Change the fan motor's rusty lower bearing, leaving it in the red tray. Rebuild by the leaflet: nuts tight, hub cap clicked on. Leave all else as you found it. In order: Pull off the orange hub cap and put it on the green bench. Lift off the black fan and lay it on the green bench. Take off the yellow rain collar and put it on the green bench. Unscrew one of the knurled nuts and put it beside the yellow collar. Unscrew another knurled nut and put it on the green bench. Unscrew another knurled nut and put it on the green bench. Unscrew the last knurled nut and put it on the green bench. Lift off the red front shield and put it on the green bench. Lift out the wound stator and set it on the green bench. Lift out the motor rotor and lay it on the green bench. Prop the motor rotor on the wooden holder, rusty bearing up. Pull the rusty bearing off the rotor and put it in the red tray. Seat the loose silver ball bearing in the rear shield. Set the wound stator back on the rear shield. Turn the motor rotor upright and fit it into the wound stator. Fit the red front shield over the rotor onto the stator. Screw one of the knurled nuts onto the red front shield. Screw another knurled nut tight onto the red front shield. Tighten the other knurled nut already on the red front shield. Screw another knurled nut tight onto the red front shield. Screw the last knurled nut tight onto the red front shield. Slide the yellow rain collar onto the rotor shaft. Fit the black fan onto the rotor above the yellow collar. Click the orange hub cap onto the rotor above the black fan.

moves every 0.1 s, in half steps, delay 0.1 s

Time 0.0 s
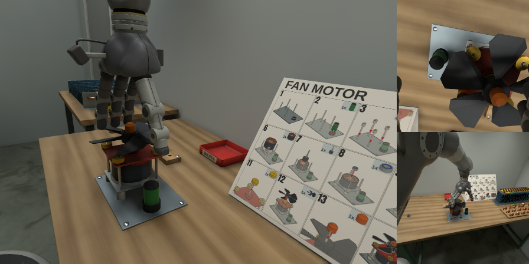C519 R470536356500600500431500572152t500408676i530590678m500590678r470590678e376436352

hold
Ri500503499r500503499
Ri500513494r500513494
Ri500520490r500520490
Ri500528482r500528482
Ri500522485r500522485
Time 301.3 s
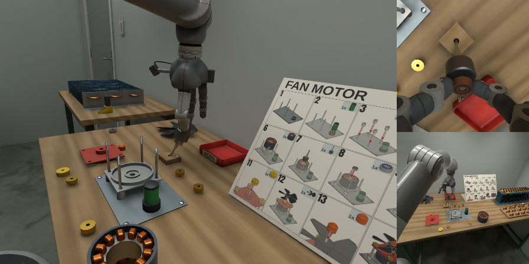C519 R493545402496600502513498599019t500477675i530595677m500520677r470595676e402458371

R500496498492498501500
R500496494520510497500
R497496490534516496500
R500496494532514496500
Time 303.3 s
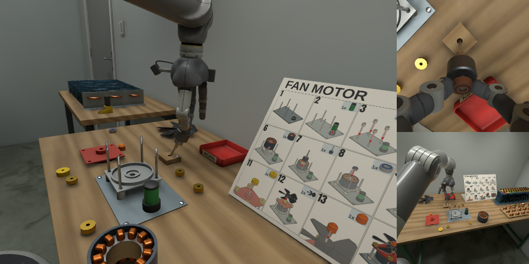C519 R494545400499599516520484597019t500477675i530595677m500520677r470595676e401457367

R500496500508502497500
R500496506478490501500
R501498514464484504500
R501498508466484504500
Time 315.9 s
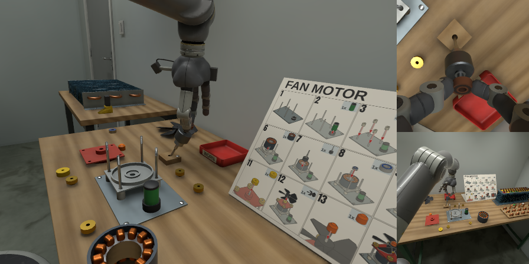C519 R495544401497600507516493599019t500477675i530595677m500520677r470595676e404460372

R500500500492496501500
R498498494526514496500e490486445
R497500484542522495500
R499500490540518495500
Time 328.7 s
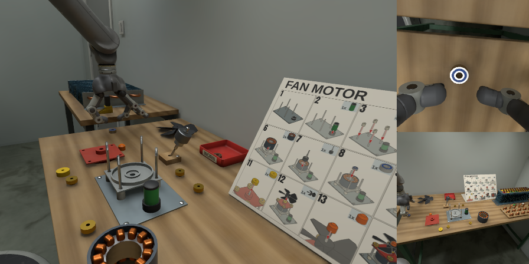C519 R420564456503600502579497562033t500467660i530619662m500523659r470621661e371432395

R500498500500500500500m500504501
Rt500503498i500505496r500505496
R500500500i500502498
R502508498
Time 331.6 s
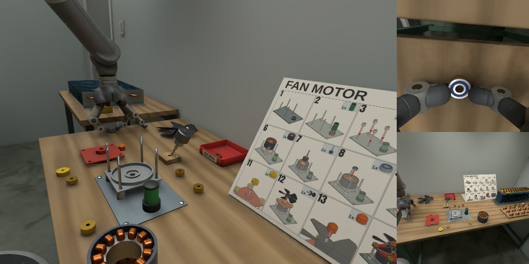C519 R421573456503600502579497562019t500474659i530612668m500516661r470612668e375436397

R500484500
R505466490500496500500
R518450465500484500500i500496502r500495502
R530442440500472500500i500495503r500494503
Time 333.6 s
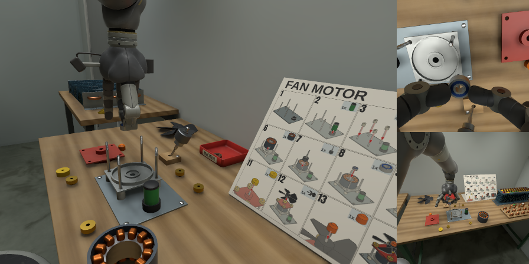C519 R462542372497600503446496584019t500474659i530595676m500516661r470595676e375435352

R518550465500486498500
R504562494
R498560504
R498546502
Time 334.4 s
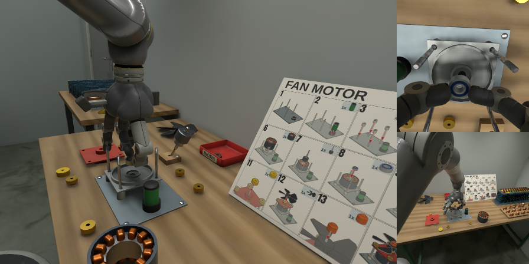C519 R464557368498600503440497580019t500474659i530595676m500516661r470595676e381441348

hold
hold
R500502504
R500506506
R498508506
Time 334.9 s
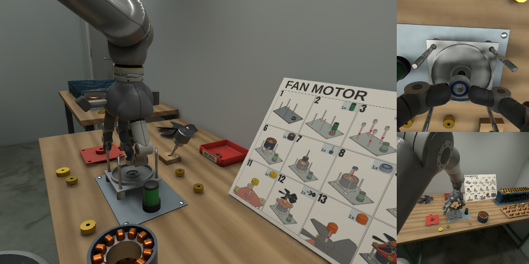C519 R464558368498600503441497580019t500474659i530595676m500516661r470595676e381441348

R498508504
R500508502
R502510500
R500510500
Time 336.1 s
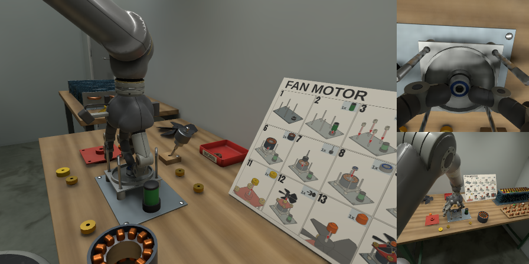C519 R464565369498600503440497580019t500474659i530595676m500516661r470595676e384443348

R500510500
R500508500
R500500500
hold
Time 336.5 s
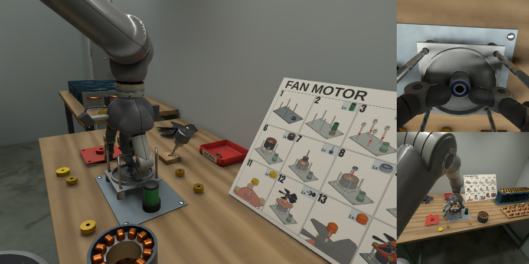C519 R464565369498600503440497580019t500474659i530595676m500516660r470595676e384444348

hold
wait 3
R500506500
R500514500
R500520500
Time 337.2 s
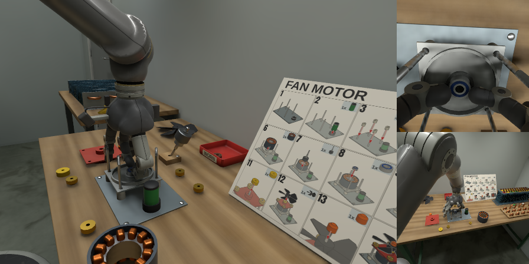C519 R464566369498600503440497580019t500474659i530595676m500517660r470595676e385444348

R500522500
R498522500t500505498m500492498
hold
hold
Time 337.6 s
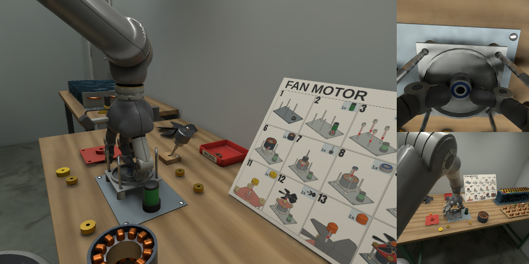C519 R464567369499600503440497580020t500474657i530595676m500518659r470595676e385444348

R498510500
R498502500t500504500m500493499
R500500500t500501500m500498500
R500502500t500499499m500501499
Rt500498499m500503499
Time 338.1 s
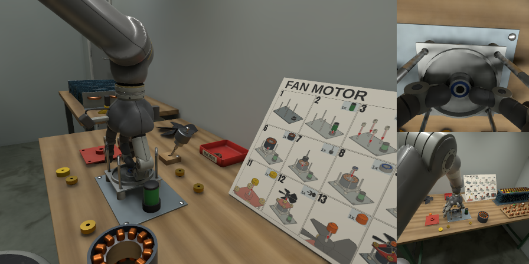C519 R464566369498600503440497580020t500474657i530595676m500517660r470595676e385444348

Rt500496499m500504499
Rt500496500m500504500
Rt500498500i500507497m500505500r500507497
Rt500501501i500516491m500505501r500517491
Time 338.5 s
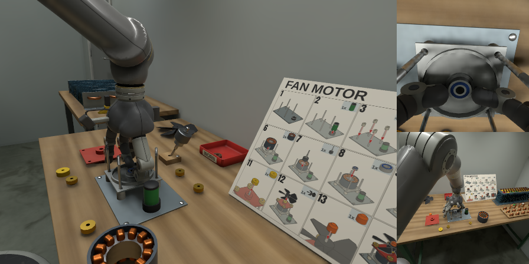C519 R464567369498600503440497580028t500471657i530596676m500522659r470596676e385444348

Ri500517490r500522486
Ri500516490r500518487
Ri500514490r500514489
Ri500511491r500509493
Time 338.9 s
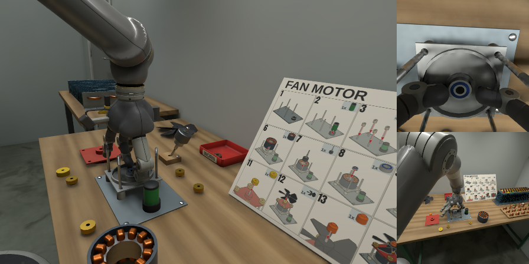C519 R464567369498600503440497580030t500472658i530616664m500525660r470619662e385444348

Ri500508493
Rr500502498
hold
R500498500
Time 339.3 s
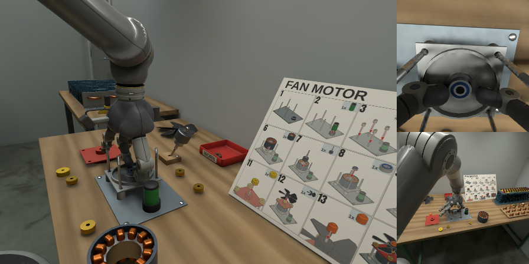C519 R464567369498600503440497580030t500472658i530624657m500525660r470624658e385444348

R498486498r500501499
R498474496
R498480496
hold
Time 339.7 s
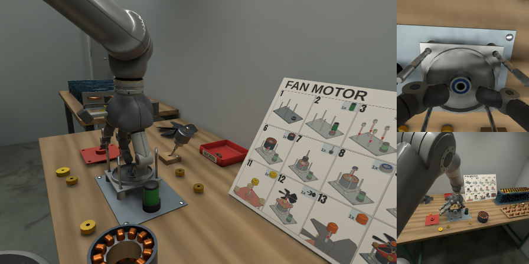C519 R464563368498600503440497580030t500472658i530624657m500525660r470624657e383442348

hold
Rt500504500m500496500
Rt500505500m500495500
hold
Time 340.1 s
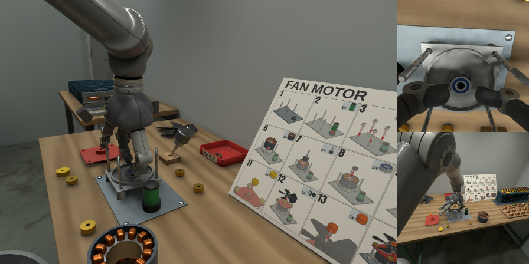C519 R464563368498600503440497580023t500475658i530624657m500522660r470624657e383442348

Rt500504500m500495500
Rm500495500
Rt500503500
Rt500503500m500495500
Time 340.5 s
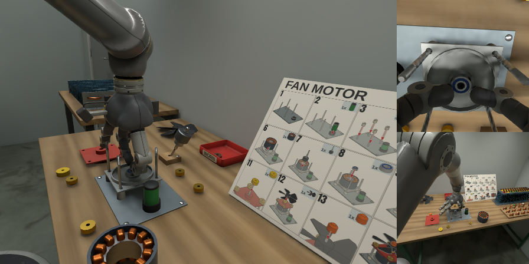C519 R464563368498600503440497580015t500478658i530624657m500517660r470624657e383442348

Rt500504500m500495500
Rt500504500
Rt500504500m500495500
Rt500504499m500495500
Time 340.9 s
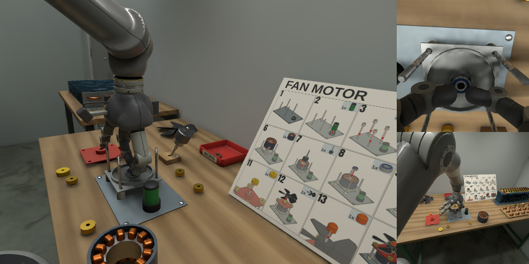C519 R464563368498600503440497580007t500482658i530624657m500512660r470624657e383442348

Rt500505499m500495500
Rm500496500
Rt500504500
Rt500504500
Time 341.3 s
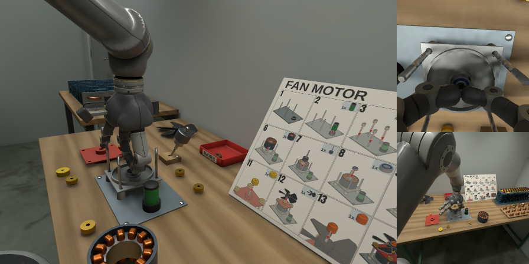C519 R464563368498600503440497580000t500486658i530624657m500507660r470624657e383442348

R500508500t500504500
R500518500t500500499m500498499
R498522500t500501499i500497503m500496498r500496504
R498520500i500495504r500493506
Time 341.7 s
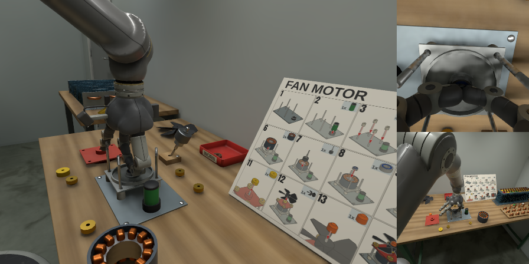C519 R464565368499600503440497580000t500488657i530623658m500507659r470623658e384443348

R498526500t500509496i500494505m500484491r500493506
R498534500t500516490i500492506m500473481r500494505
Rt500521487i500492506m500468475r500492506
R496530502t500519489i500492506m500469477r500492506
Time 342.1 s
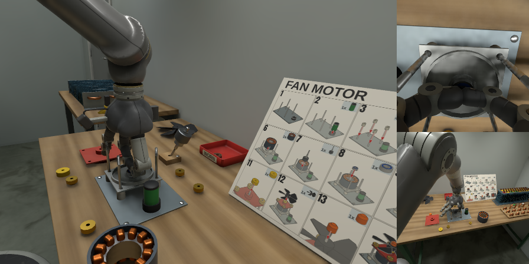C519 R464566368499600503440497580000t500490653i530614665m500506656r470614666e385444348

Rt500519490i500492505m500469478r500492506
Ri500492505r500492505
Ri500492505r500495503
Ri500492505r500498501
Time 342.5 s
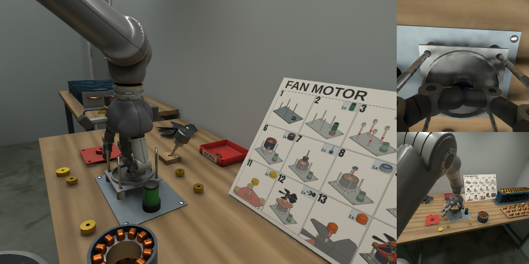C519 R464566368499600503440497580000t500490653i530605671m500506656r470606671e385444348

R498526502t500518491i500493504m500469479r500499501
R498510502t500510495i500502499m500479487r500504498
R498494502t500495502i500515490m500501499r500511492
R498492502t500484504i500520487m500518503
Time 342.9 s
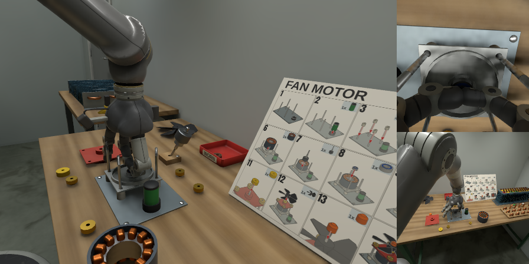C519 R464566368498600503441497580000t500487655i530609668m500507657r470612667e384444348

R498492500t500483504i500518487m500520503r500515488
Rt500487503i500511491
hold
hold
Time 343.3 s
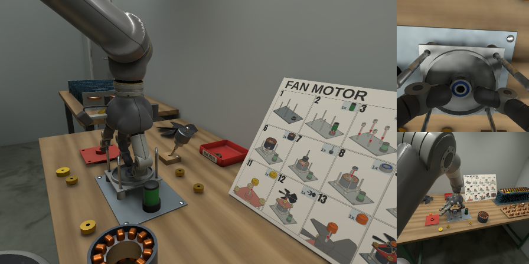C519 R464565368498600503440497580028t500473658i530623658m500525660r470624658e384443348

hold
R500496500
R500490500t500507500m500496500
Rt500507500m500495500
R500498500m500495500
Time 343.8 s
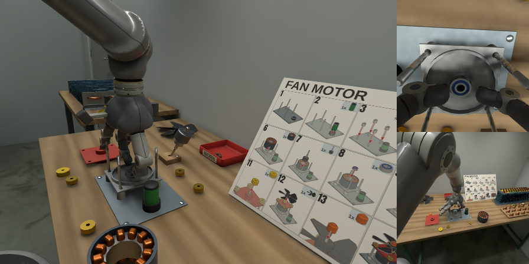C519 R464563368498600503440497580026t500475658i530624657m500524660r470624657e383442348

Rm500495500
Rt500502500m500495500
Rt500502500m500495500
Rt500503500m500495500
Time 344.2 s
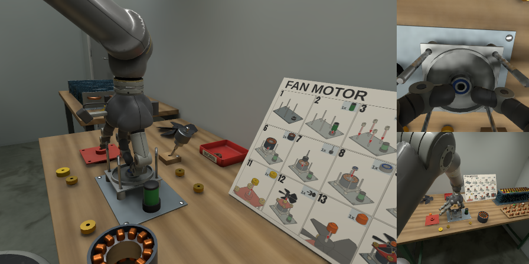C519 R464563368498600503440497580015t500479658i530624657m500517660r470624657e383443348

Rt500504500m500495500
Rt500504500m500495500
Rt500504499m500495500
Rt500504499m500495500
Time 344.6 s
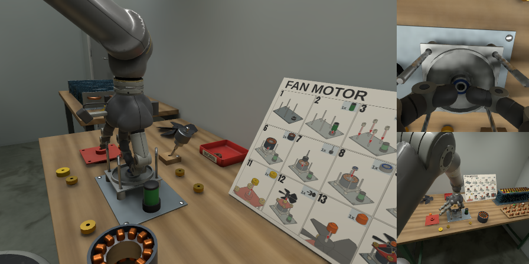C519 R464564368498600503440497580006t500483658i530624657m500512660r470624657e383443348

Rt500504499m500495500
Rt500504500
Rt500504500
Rt500504500
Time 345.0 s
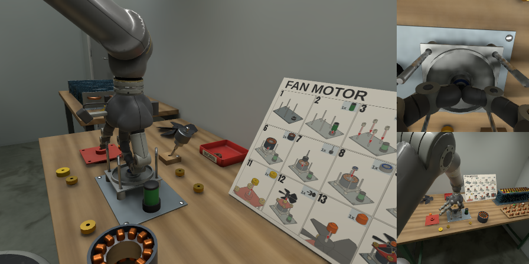C519 R464564368498600503440497580000t500487658i530624657m500508660r470624657e383443348

R500508500t500500499m500498499
R500516500t500501499i500497503m500496498r500498502
R500520500i500496504r500496504
R500520500t500505498i500495505m500491495r500495504
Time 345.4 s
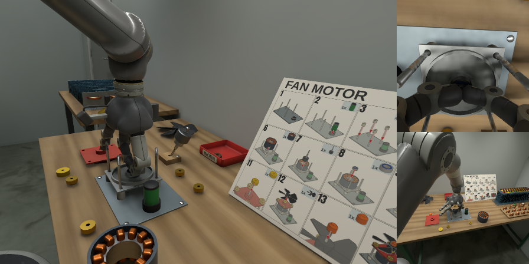C519 R464565368498600503441497580000t500488657i530623658m500507660r470624658e384443348

R498526502t500513493i500492506m500478486r500495504
R498534502500500502500t500520488i500492506m500469476r500494505
R498540502t500520487i500492506m500468475r500492506
R498544502t500519489i500492505m500468477r500492506
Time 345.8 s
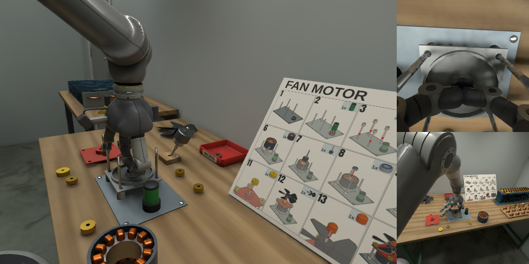C519 R464566368499600502441497580000t500490653i530615665m500506656r470617663e385444348

R498544502t500518490i500492505m500468478r500493505
R498544502t500518491i500492505m500468479r500493505
Ri500492505r500494504
Ri500492505r500496502
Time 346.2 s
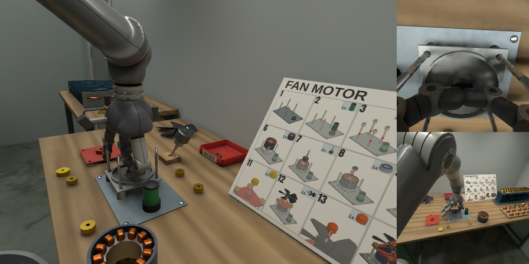C519 R464566368499600503441497580000t500490653i530606671m500506656r470608670e385444348

Ri500493504r500499500
Rr500499501
R498542502i500498501m500469479r500497501
R498530502t500510496i500506496m500479488r500502499
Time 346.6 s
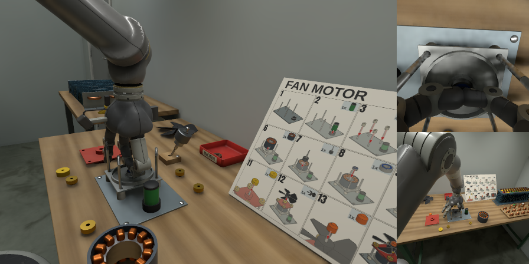C519 R464566368499600503441497580000t500490653i530598675m500506656r470606671e385444348

R498516502t500495502i500515491m500501499r500513491
R498502502t500483506i500523484m500517504r500519487
R498492500t500482506i500519487m500520504r500515489
R500490500t500483506i500514489m500517504r500509492
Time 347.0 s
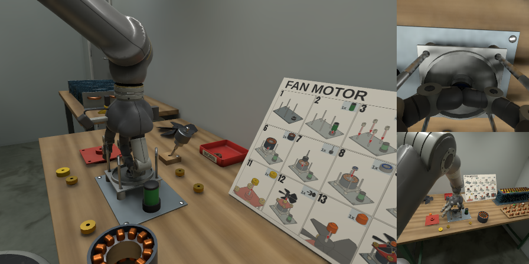C519 R464566368498600503441497580014t500480656i530618662m500517658r470619662e384443348

Rt500489503
Rt500494501i500502498m500503501
R500500500t500499499i500502498
R500496500t500501499r500501499
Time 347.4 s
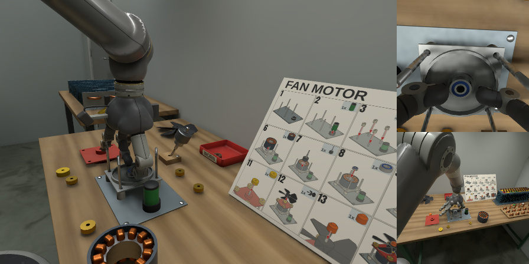C519 R464565368498600503441497580032t500470658i530623659m500526660r470624657e384443348

R500480500
R500460500
R500438500t500501500
R500428500
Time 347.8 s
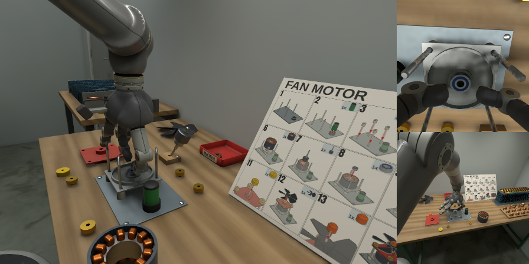C519 R464556368498600503441497580031t500472658i530623659m500526660r470625657e380440349

R500438500
R500456500
R500480500
hold
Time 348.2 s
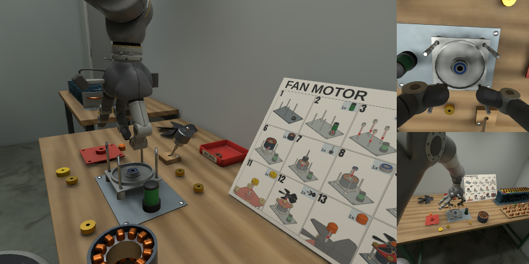C519 R464546368498600503441497580030t500472658i530623659m500526660r470625657e376437351

R500500500
R500500500
Rt500500501
Rt500493508m500508507
Rt500475518m500527517
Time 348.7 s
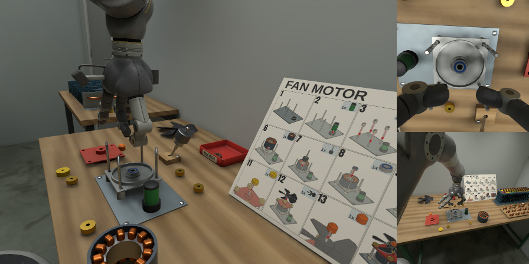C519 R464546368498600503441497580038t500469662i530623659m500530664r470625657e377437351

Rt500451520m500550519
Rt500446511m500555510
Rt500458501
Rt500476496m500519497
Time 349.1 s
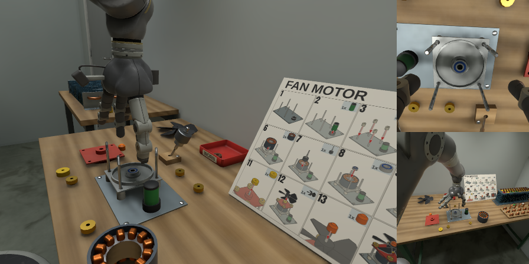C519 R464546368498600503441497580143t500418678i530623659m500584680r470625657e377437351

hold
hold
R505484484500510500500t500503500i500502498m500496500e495500490
R510468463500522500500t500512500m500488500
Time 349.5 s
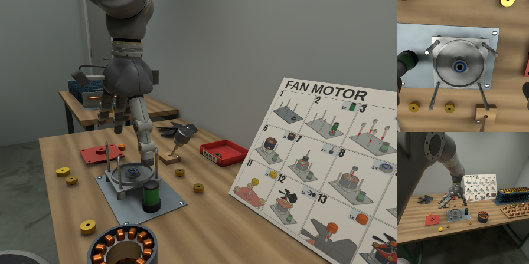C519 R465545367498600503443497582152t500409676i530623659m500589678r470625657e376437350

R514470435500534500500t500513500m500488500
R521482416500544500500t500511500m500489500
R524492406500552500500t500508500m500489500
R524500404498558500500t500506500m500489500
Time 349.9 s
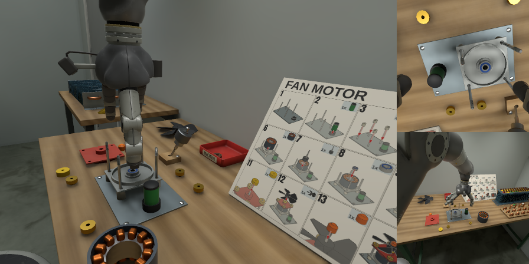C519 R469540347499600503478497598125t500424676i530622660m500572678r470625657e376438347

R524504406498562500500t500506500m500489500
R524508406498562500500t500506500m500496500
R524514404498560500500t500507500m500497500
R522518408498558498500t500499500m500494500r500499501
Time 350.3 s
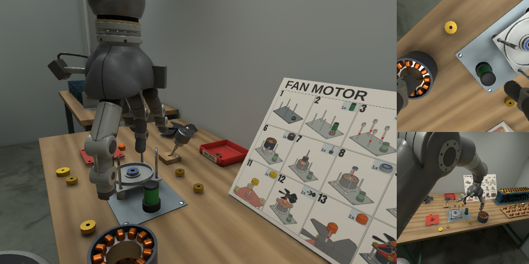C519 R475542326500600503526497597111t500430677i530622660m500565678r470625657e381443342

R522526412498552498500t500512501i500499500m500473499r500495504
R521532416498546500500t500503499i500503497m500499500r500501500
R516538437498534500500t500504499m500506500r500501499
R510536463498522498500t500501499i500503497m500512500
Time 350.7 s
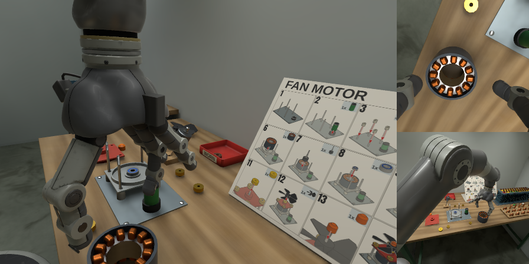C519 R479549311500600502553498584099t500435676i530620661m500557679r470624658e388452337

R503520486498510498500t500500499i500503497m500506499
Ri500503497
Ri500506495m500502500
Rt500499500
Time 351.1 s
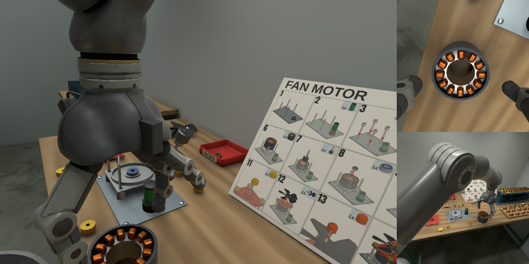C519 R479552309501600501557499582105t500435676i530620661m500563678r470624657e388453336

Ri500505496
Ri500503497
R500512500
R502532500
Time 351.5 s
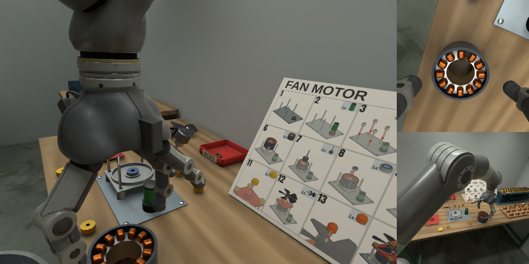C519 R479552309501600501557499582106t500434676i530624658m500564678r470624657e389453336

R502548500e509518485
R500550500
R500536500
R500516502
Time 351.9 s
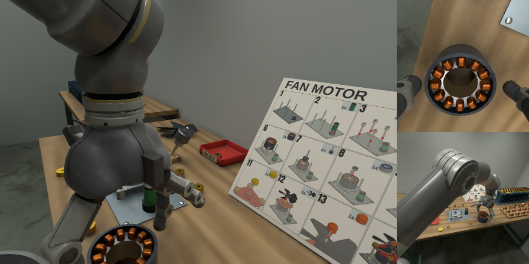C519 R479562309501600501557499582106t500434676i530625657m500564678r470624657e391457334

hold
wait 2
Rt500506500m500496500
hold
Rt500505500m500496500
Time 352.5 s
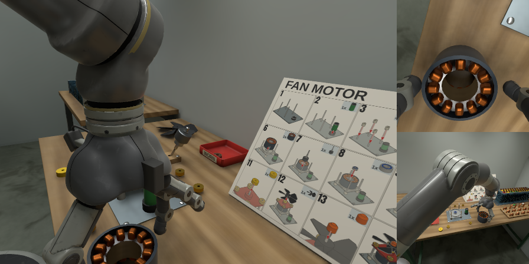C519 R479563309501600501557499582101t500438676i530625657m500561678r470624657e391457334

Rm500495500
hold
Rt500502500m500495500
Rt500503500m500495500
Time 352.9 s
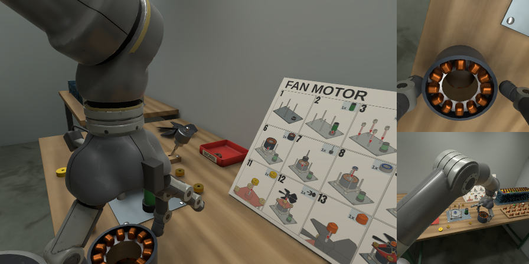C519 R479563309501600501557499582094t500439676i530625657m500557678r470624657e391457334

Rt500503500m500495500
Rt500498500m500495500
Rm500495500
Rm500495500
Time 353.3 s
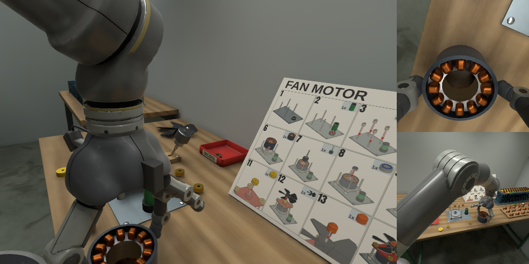C519 R479563309501600501557499582089t500438676i530625657m500551678r470624657e391457334

Rm500495500
Rt500508500i500499501m500492499r500499501
Rt500521499i500494505m500474495r500495504
Rt500532496i500493506m500457488r500493506
Rt500534495i500492506m500452485r500492506
Rt500535495i500492506m500450485r500492506
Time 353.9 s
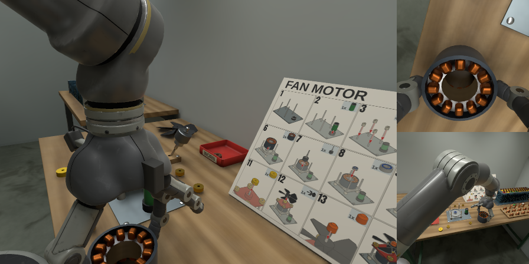C519 R479563309501600501557499582083t500442676i530619661m500548678r470620661e391457334

Ri500492506m500450484r500492506
Ri500492505r500492505
Ri500492505r500492505
Ri500492505r500492505
